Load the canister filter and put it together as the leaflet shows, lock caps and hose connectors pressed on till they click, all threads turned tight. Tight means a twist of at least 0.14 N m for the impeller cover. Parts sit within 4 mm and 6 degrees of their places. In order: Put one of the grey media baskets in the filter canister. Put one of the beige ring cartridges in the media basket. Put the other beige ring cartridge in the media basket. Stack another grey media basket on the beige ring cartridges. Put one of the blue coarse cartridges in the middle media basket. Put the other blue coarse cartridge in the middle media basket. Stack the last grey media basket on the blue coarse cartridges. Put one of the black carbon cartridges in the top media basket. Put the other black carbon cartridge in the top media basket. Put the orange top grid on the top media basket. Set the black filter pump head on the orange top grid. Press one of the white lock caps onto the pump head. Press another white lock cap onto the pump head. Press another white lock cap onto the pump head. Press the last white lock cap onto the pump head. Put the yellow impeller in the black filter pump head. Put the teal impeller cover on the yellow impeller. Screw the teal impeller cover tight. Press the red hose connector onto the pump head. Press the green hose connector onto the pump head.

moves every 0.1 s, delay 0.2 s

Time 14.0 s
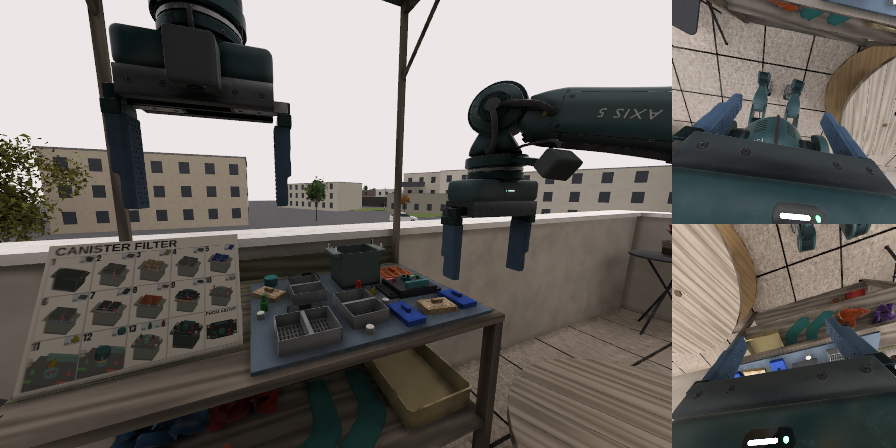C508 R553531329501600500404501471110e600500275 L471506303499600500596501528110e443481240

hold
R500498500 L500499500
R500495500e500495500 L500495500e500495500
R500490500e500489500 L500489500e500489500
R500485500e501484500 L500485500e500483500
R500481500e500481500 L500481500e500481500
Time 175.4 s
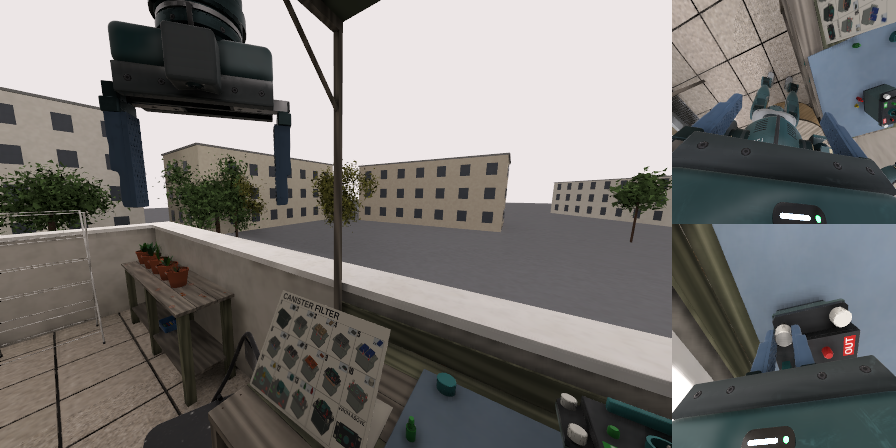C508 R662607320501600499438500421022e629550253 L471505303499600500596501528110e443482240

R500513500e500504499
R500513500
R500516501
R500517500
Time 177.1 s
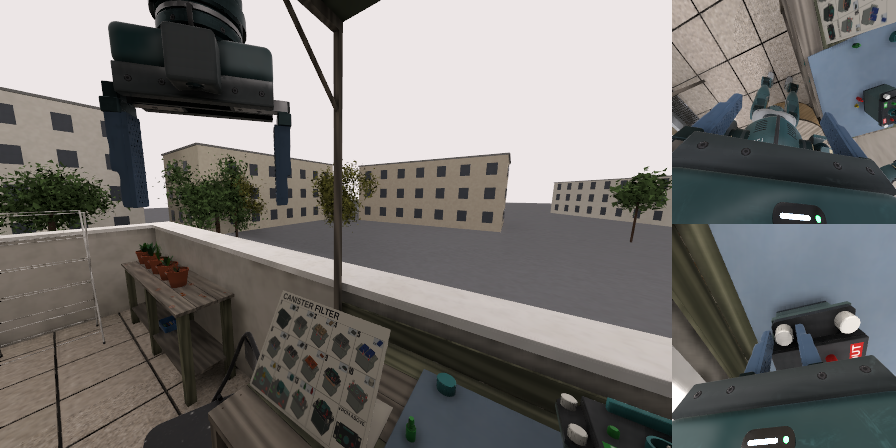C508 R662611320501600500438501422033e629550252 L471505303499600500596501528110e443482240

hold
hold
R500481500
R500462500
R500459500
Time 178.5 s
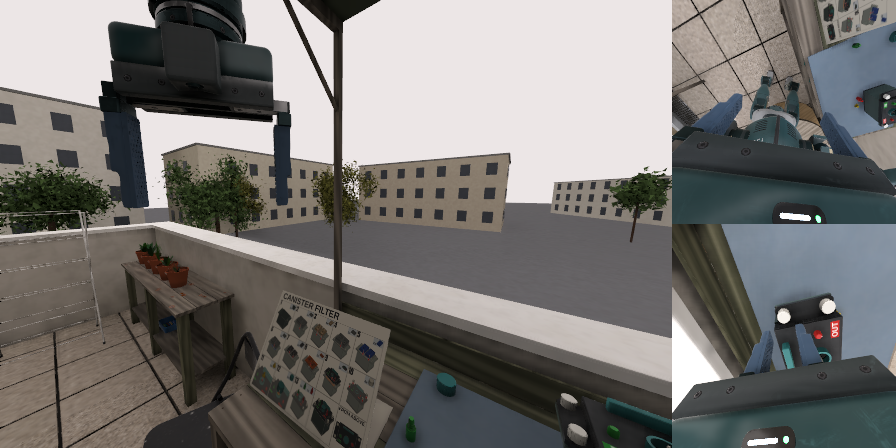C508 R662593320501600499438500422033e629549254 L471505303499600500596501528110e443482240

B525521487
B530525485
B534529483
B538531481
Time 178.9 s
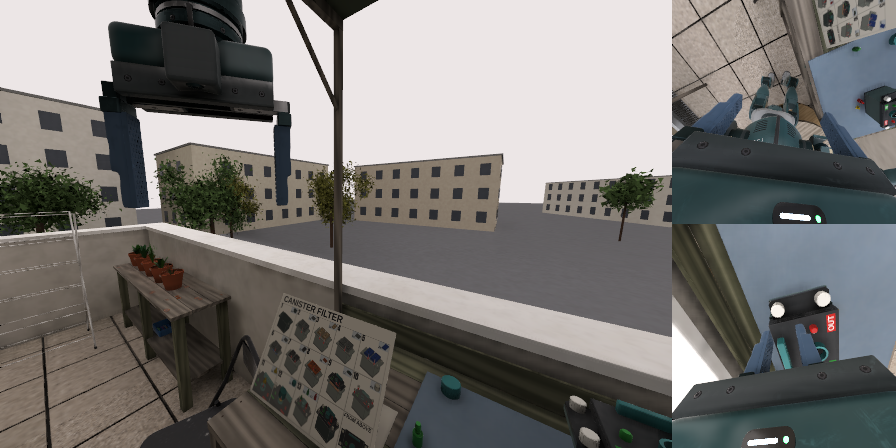C508 R661593320501600499438500422033e629549254 L471505303499600500596501528110e443482241

B540533480
B541533480
B540533480
B537531481
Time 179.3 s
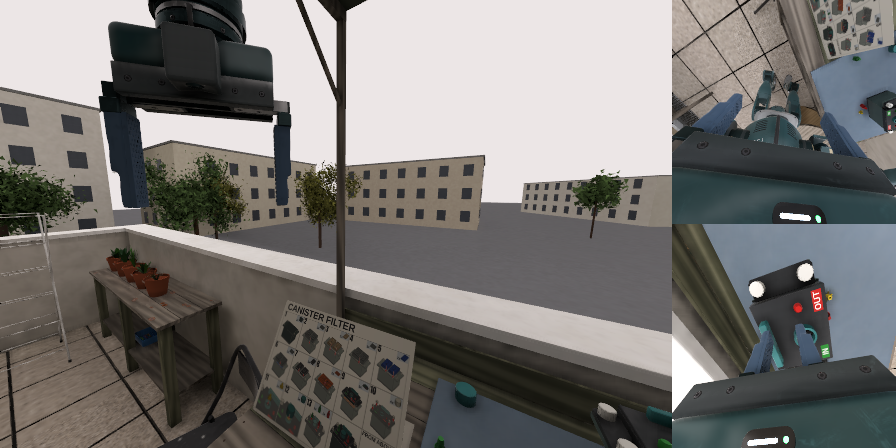C508 R662593320501600499438500422033e629549254 L471505303499600500596501528110e443482240

B533528483
B529524485
B523519488
B516513492
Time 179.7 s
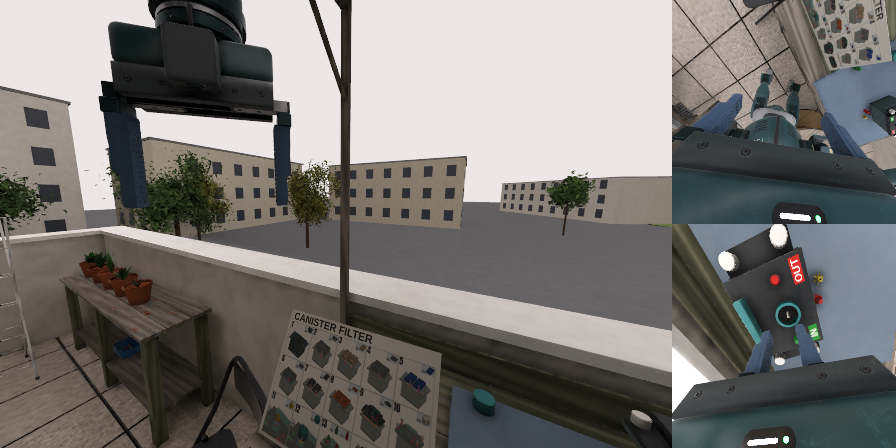C508 R662593320501600499438500422033e630549253 L471505303499600500596501528110e443481240

B509508495
hold
hold
hold
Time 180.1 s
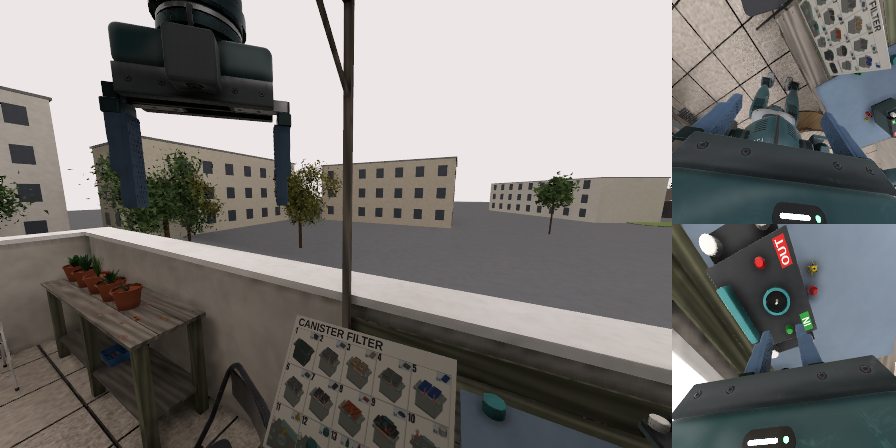C508 R662593320501600499438500422033e630549253 L471505303499600500596501528110e443481240

hold
hold
hold
hold
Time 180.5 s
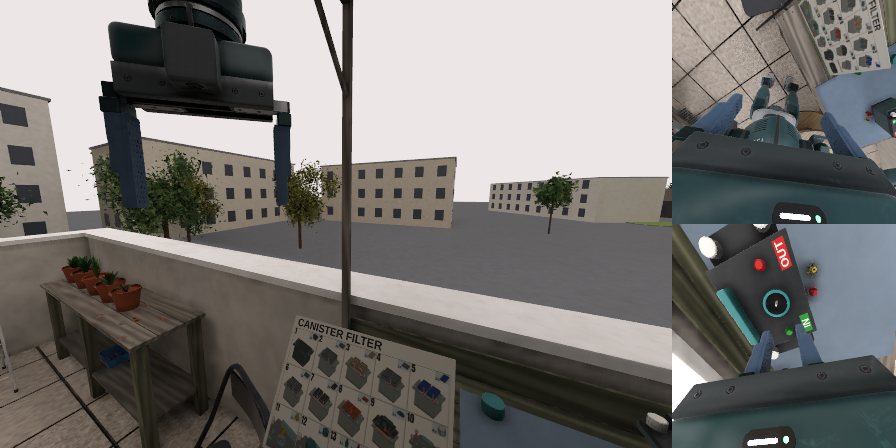C508 R662593320501600499438500422033e629549254 L471505303499600500596501528110e443482240

R498504487502512502497
R496508472504525503500
R496506461506535504500
R495505456507540504500e493502442
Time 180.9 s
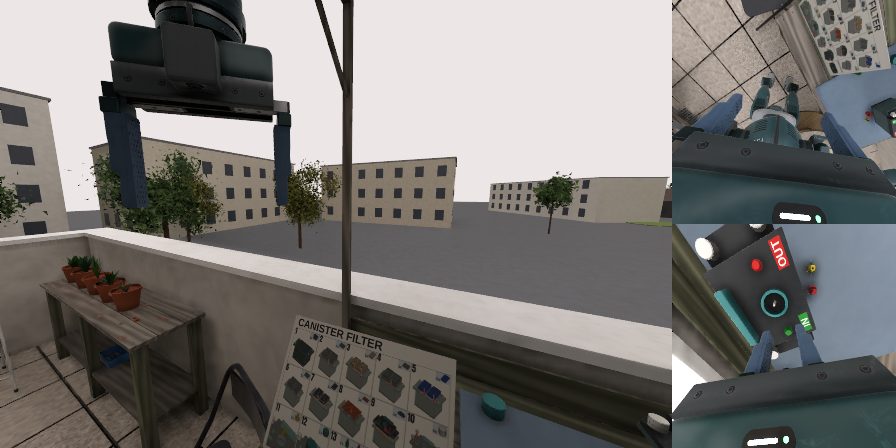C508 R661594318500600500432500426032e629548250 L471505303499600500596501528110e443481240

R495514456508540504500
R496528461507536503500
R498543475504524502500e490510469
R499554490502511501500e496516487
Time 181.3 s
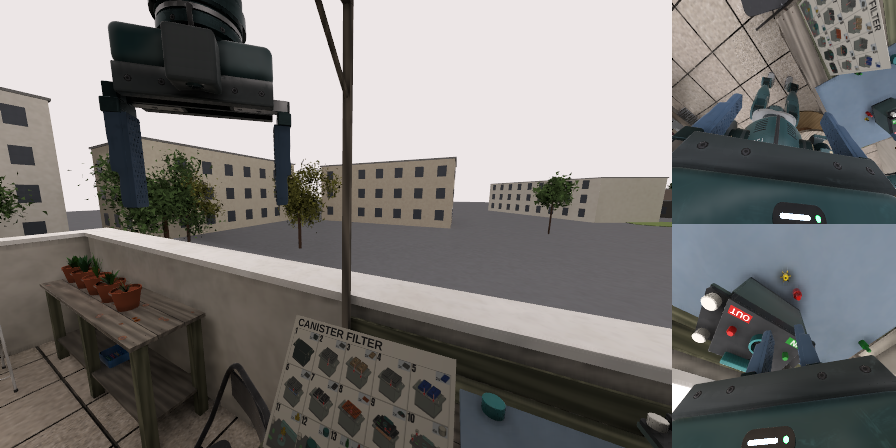C508 R659598300499599513403502475030e626548226 L471505303499600500596501528110e443482240

R500558498e501517499
R500556500e502516506
R500546500e502513506
R501533499500500499500e502511506
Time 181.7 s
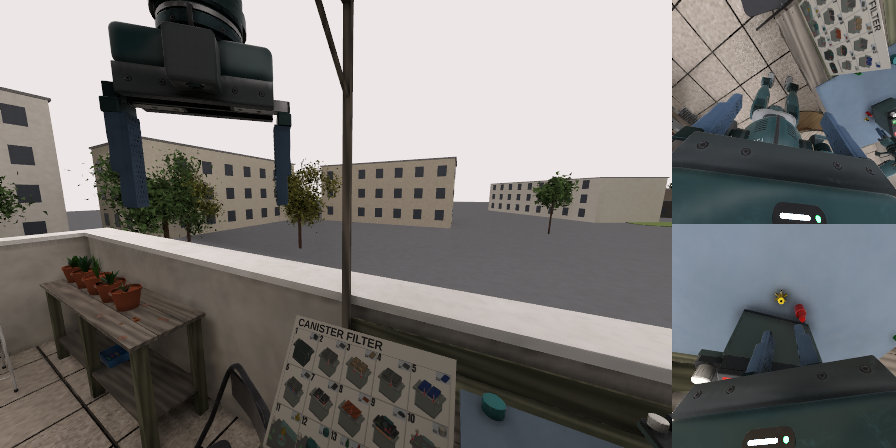C508 R658620293500598517400501498030e624554218 L471505303499600500596501528110e443482240

R501518499e501504503
R500505500e500499500
hold
hold
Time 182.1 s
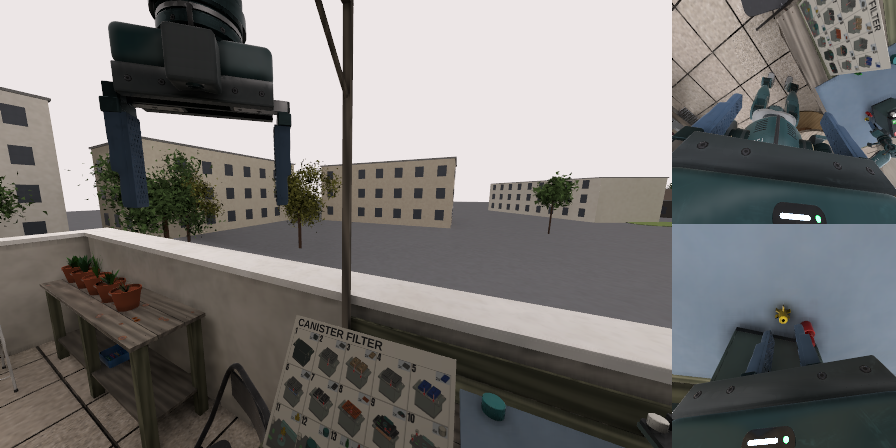C508 R658636292501599517400501497030e624559220 L471505303499600500596501528110e443482240

hold
hold
R500512500
R500523501
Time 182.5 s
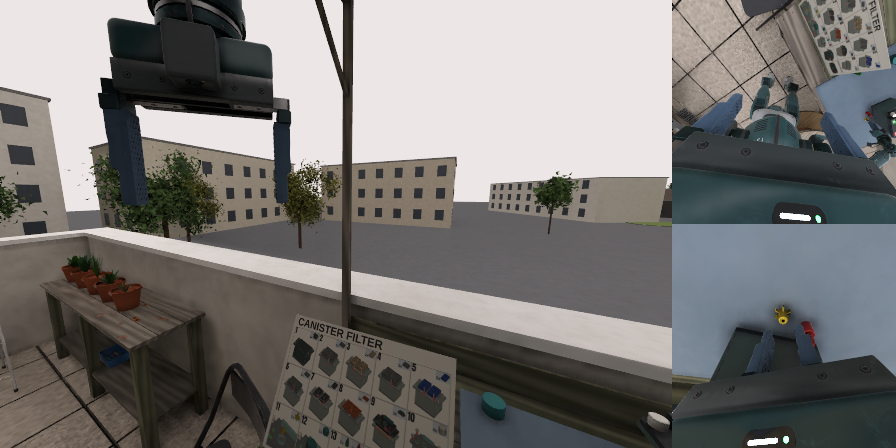C508 R658635292501598517400501497030e624558220 L471505303499600500596501528110e443482241

R500523501
R500517500e500509503
R500509500
hold
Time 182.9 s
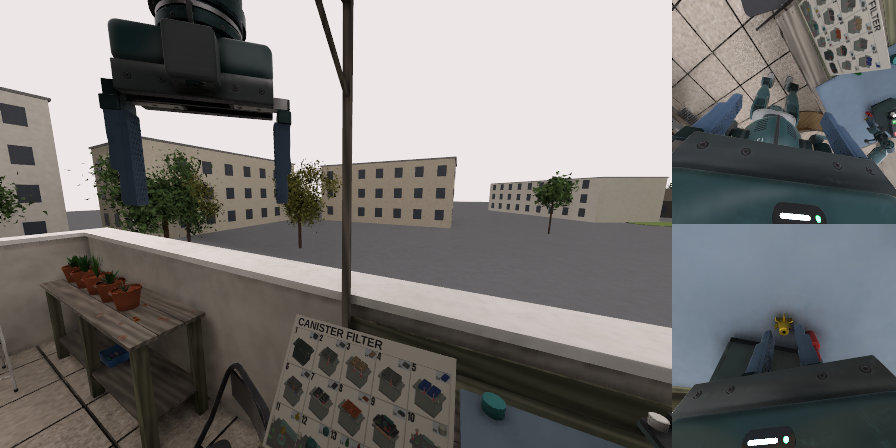C508 R658644292501599517400501497030e625560222 L471505303499600500596501528110e443482240

hold
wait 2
R500500500500500500496
hold
R500500500500500500496
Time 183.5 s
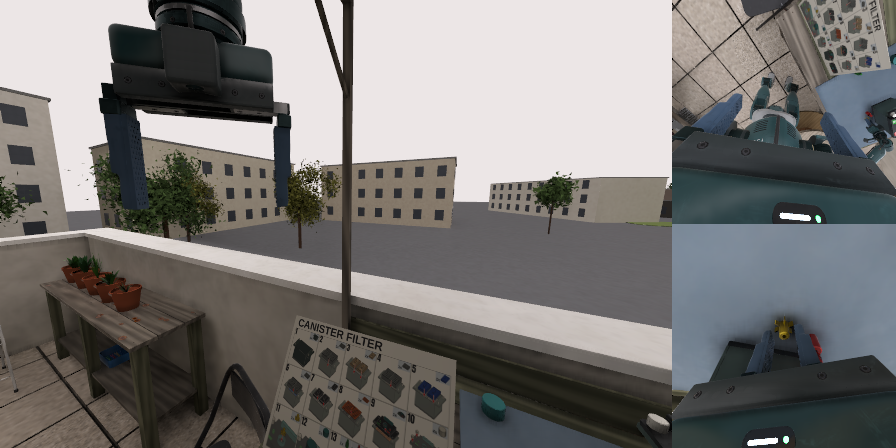C508 R658646292501599517400501497030e625563223 L471506303499600500596501528110e443481240

hold
R500500500500500500496
hold
R500500500500500500496
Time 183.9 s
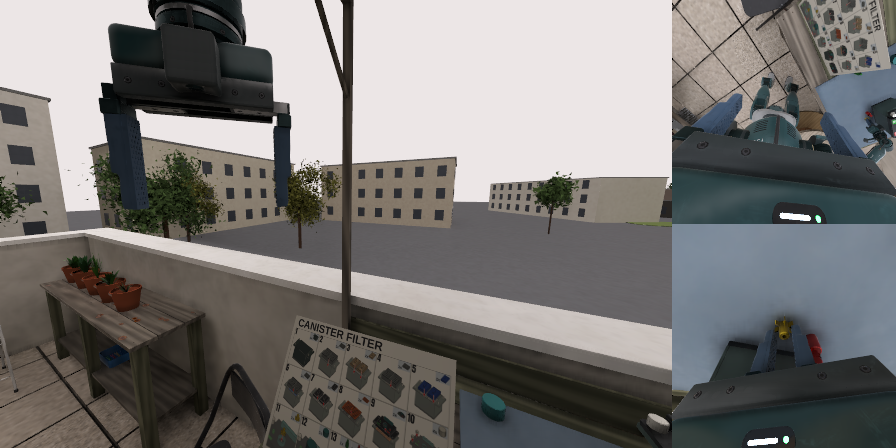C508 R658646292501599517400501497022e625562223 L471506303499600500596501528110e443481240

hold
R500500500500500500496
hold
R500500500500500500496
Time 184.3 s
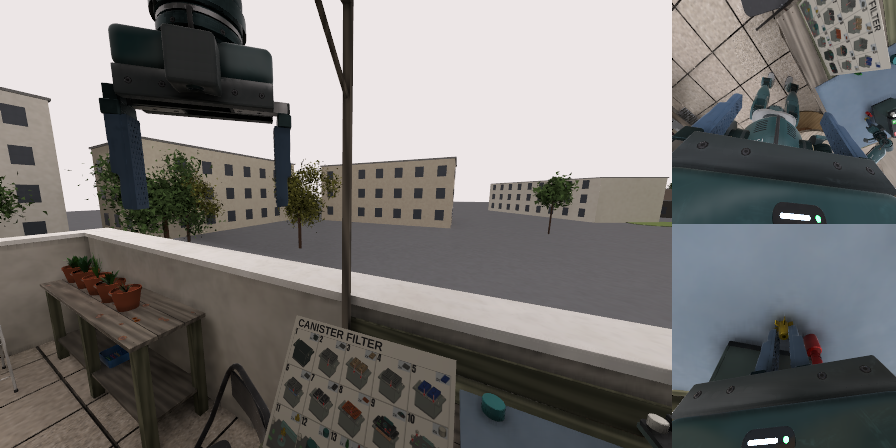C508 R658646292501599517400501497014e625562223 L471506303499600500596501528110e443481240

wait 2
R500491500
R500480500
R500467500
R500457501e498488492
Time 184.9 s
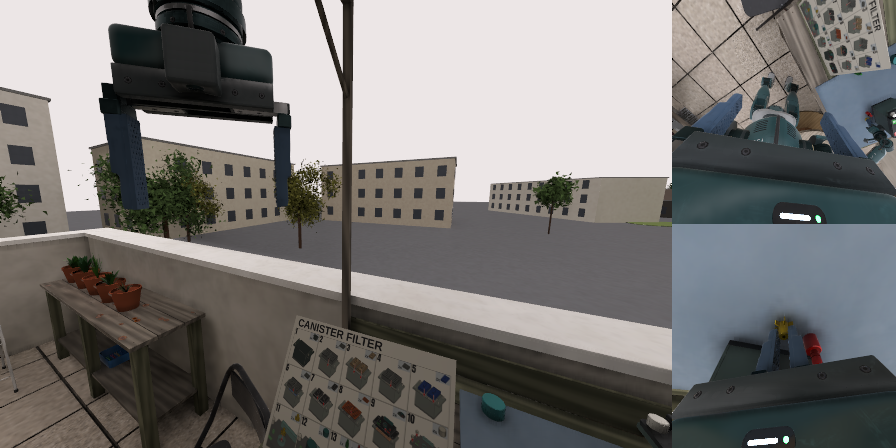C508 R658644293501598517400501497013e625562222 L471506303499600500596501528110e443481240

R501450502e498488493
R502446505e499486497 Le500500500
R503445507e501486503
R504446509e502486507
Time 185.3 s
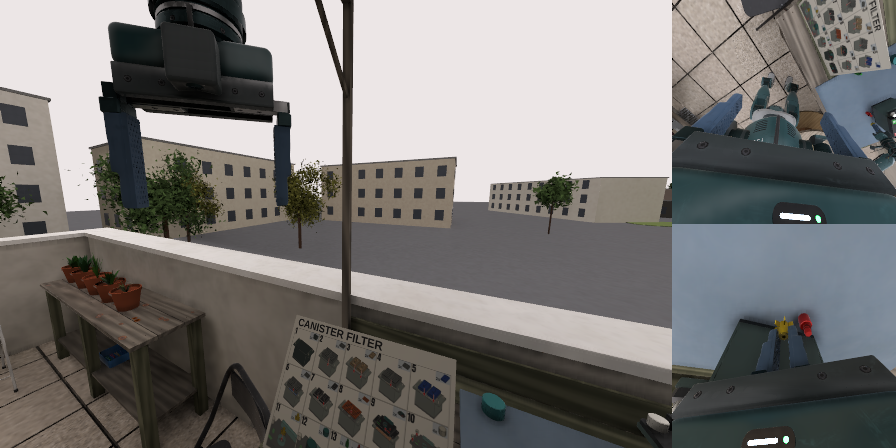C508 R659626293501598517400502497013e624556219 L471506303499600500596501528110e443481240

R506447513e504487513
R508451518e506490520
R513467530
R517486541
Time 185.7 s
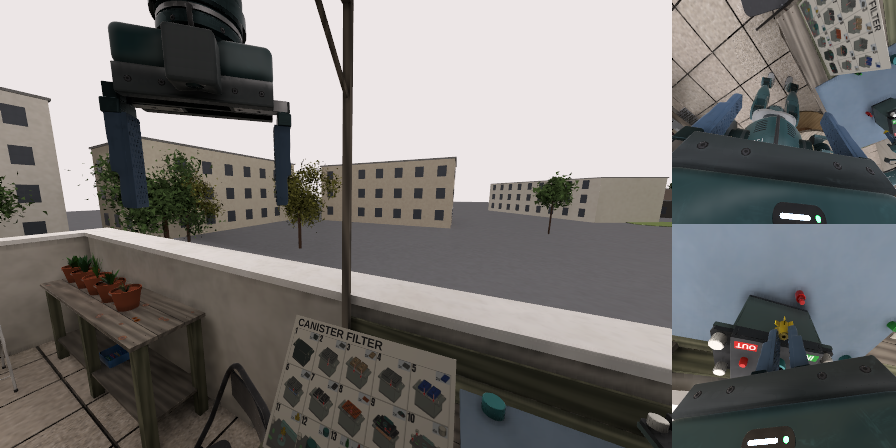C508 R660601297501599517400502497013e625550222 L471505303499600500596501528110e443481240

R516498540
R513503530
R507503515
R502501504
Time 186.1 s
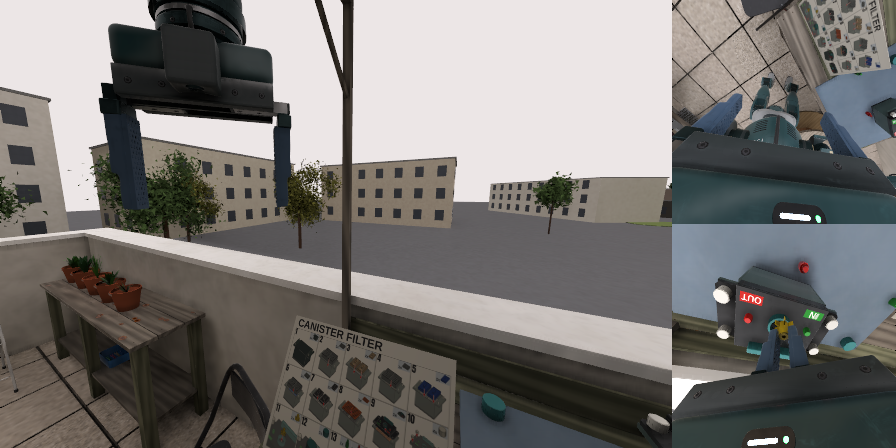C508 R667593314500599517400501497013e629548242 L471506303499600500596501528110e442481240

hold
hold
R500505500
R500509500
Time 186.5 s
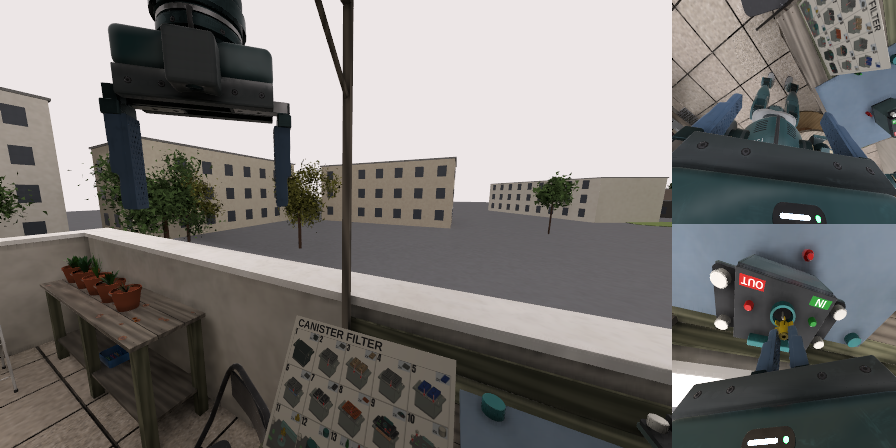C508 R669593316501599517400502498013e629548244 L471506303499600500596501528110e443481240

R501509500
R501509500
R500511500
R500511500
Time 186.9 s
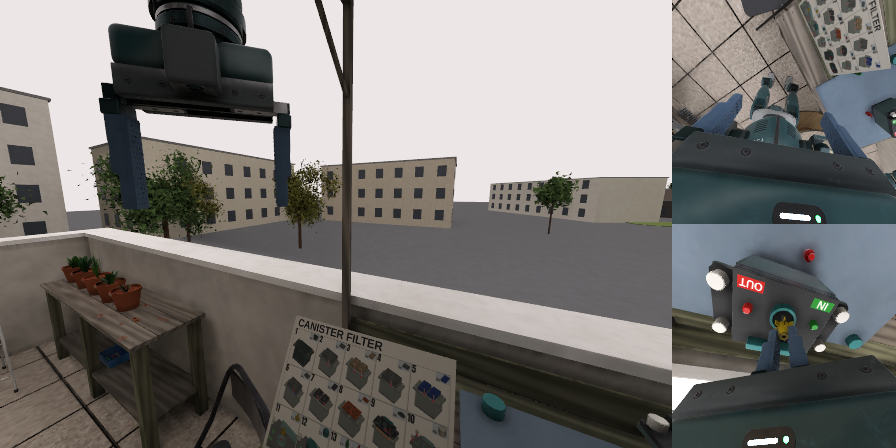C508 R669596316501599517400502498013e629549243 L471506303499600500596501528110e443481240

R500511500
R500510500
R499506500
R500502500
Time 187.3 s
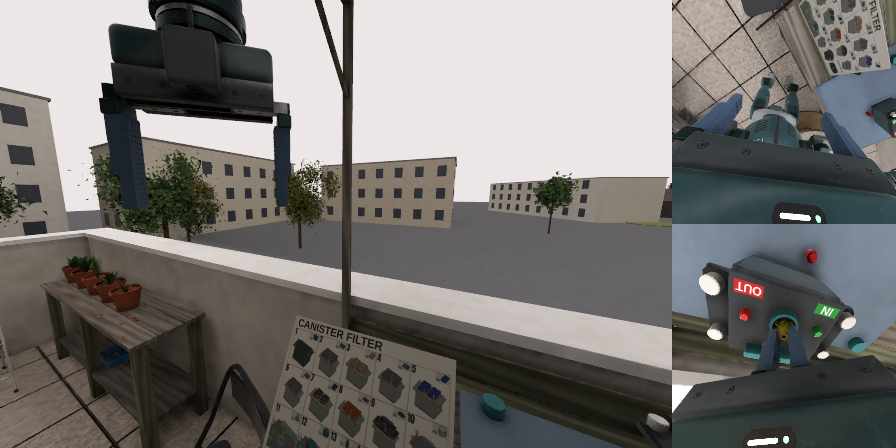C508 R669602316501599517400502498013e629549243 L471506303499600500596501528110e443481240

hold
hold
R500501500500500500511
hold
hold
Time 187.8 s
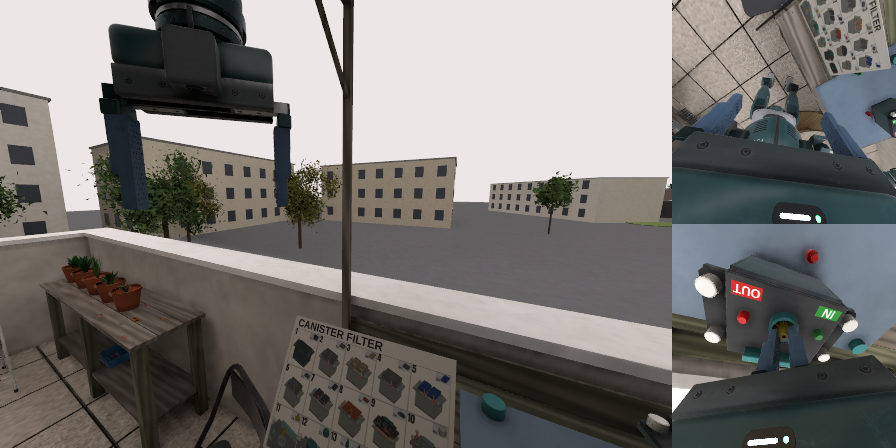C508 R669603316501598517400502497013e629549243 L471506303499600500596501528110e443481240

hold
hold
hold
R498482502499499500540e500502503
R493466507499495500540
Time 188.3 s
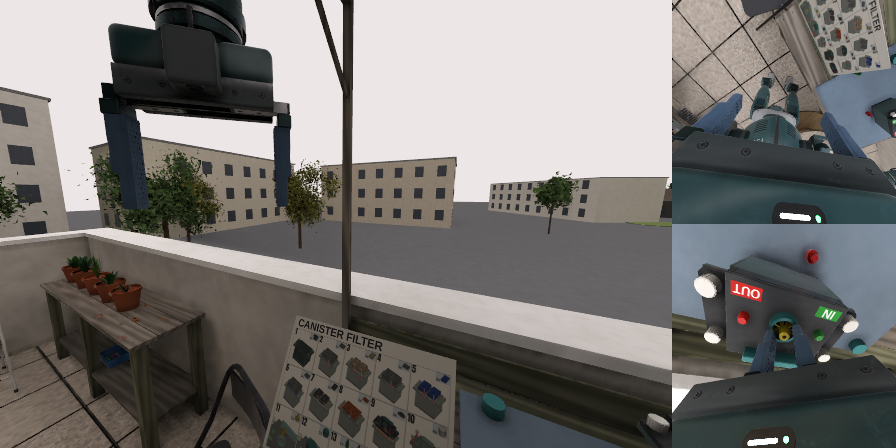C508 R669603316501598517400502498024e629549243 L471506303499600500596501528110e443481240

R480470522499485500540
R466483536497476500500
R460498543496472499500
R460510543497471499500
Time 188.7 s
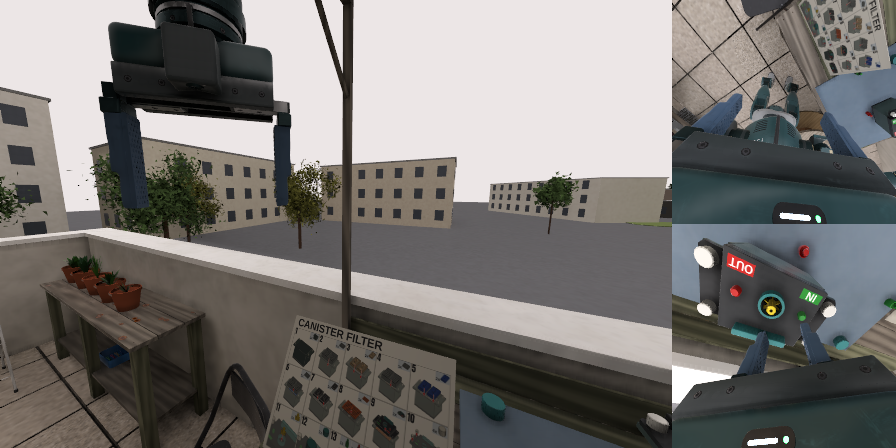C508 R662591323499599516402501482050e629549247 L471505303499600500596501528110e443482241

R462520541498472499500
R463527539498473498500
R464531538498474498500
R466533538498474498500
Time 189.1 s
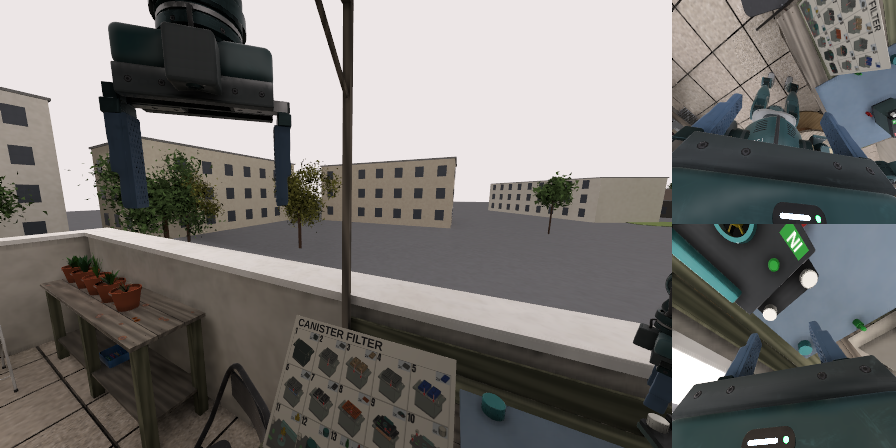C508 R645597342495599509419501442068e628551264 L471505303499600500596501528110e443481240

R467534537498475498500
R466534536499475498500
R467535536500475497500
R467535537500476497500e473514539
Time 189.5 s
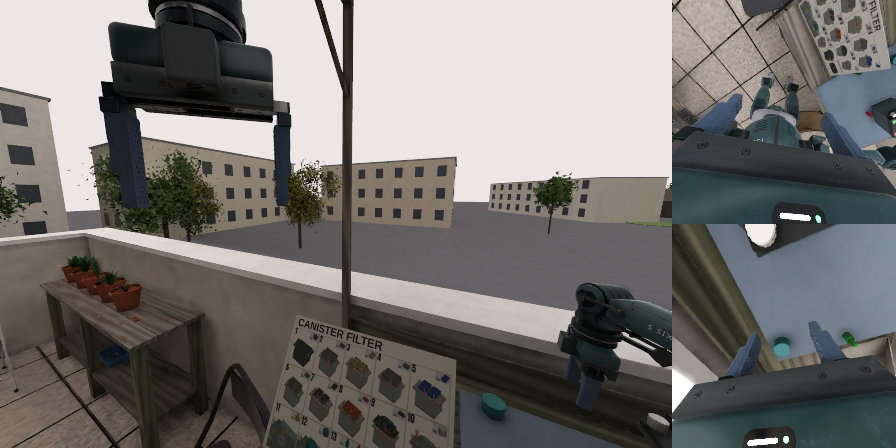C508 R630612359495600503448500415068e622557281 L471505303499600500596501528110e443481240

R467534537500476497500
R469532536500476497500
R474528529500480498500
R480520522500485498500
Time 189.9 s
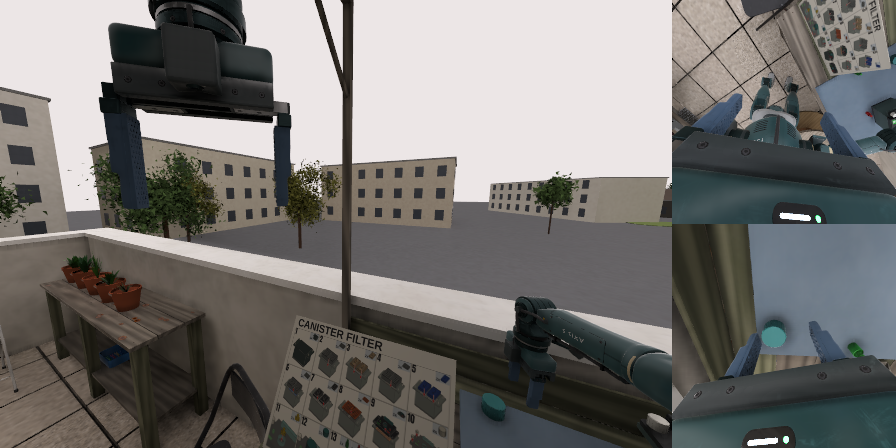C508 R615628375499600500484500401068e610564299 L471506303499600500596501528110e443481240

R490510512500492499500
R497503504
hold
hold
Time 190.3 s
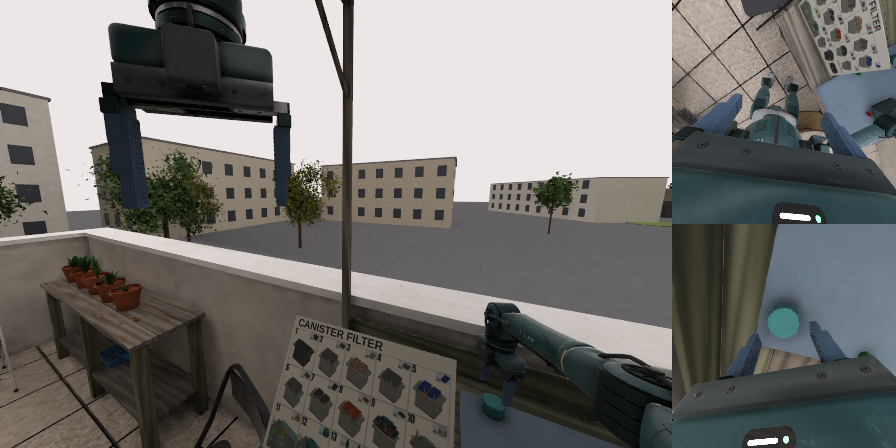C508 R609635383501600499503499400068e596569310 L471506303499600500596501528110e443481240

R501514500
R500527500
R499527500
R500520500
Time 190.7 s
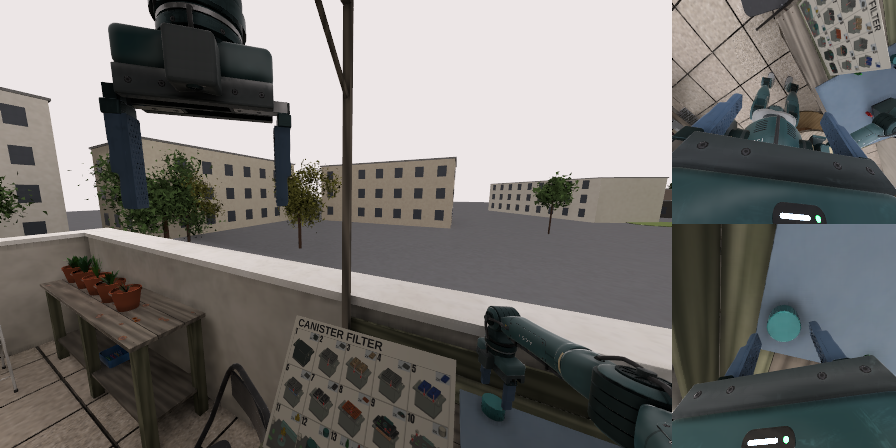C508 R609640383501600500502499400068e595570311 L471506303499600500596501528110e443481240

R500510500
R500503500
hold
hold
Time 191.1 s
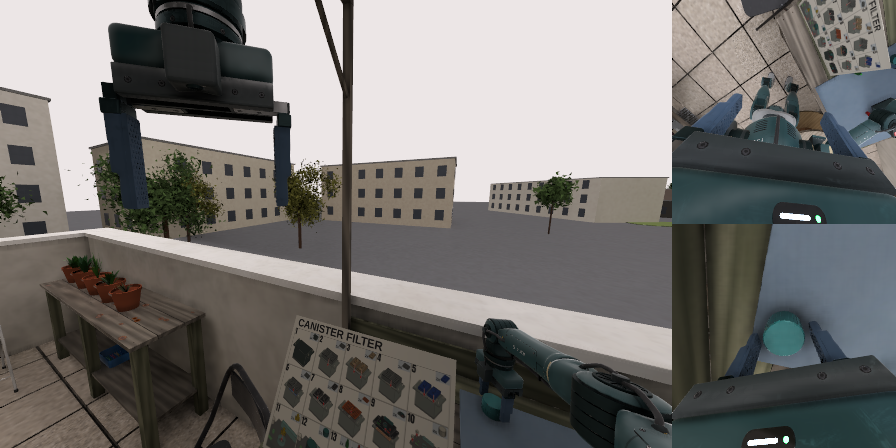C508 R609647383501600500502500400068e591574313 L471506303499600500596501528110e443481240

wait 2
R500500500500500500460
R500500500500500500460
R500500500500500500460
R500500500500500500460
R500500500500500500490
